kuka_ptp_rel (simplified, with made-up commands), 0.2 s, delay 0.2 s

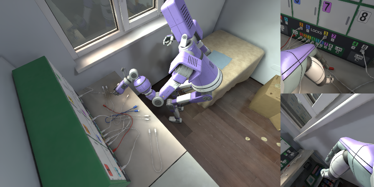R joints -9 16 62 136 111 -74 21, 278 -281 127, 22 91 -36, 97 -24 0, 13, tips 15 27 124, 15 66 125, 6 44 74, -10 41 66. L joints 56 23 -1 119 -16 -100 98, 575 371 130, 72 1 -69, 1 -100 0, 12, tips 15 -28 124, 15 -65 125, 6 -44 74, -10 -40 66. Torso joints 343. Base. Camera 135 865 1006, 22 -50 -84, -95 -29 -7

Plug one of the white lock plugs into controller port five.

R: GRIP(12.1)
L: PTP_REL {A1 -0.54, A2 -3.79, A3 -3.24, A4 -5.22, A5 -6.64, A6 1.97, A7 6.65}
L: GRIP(11.4)
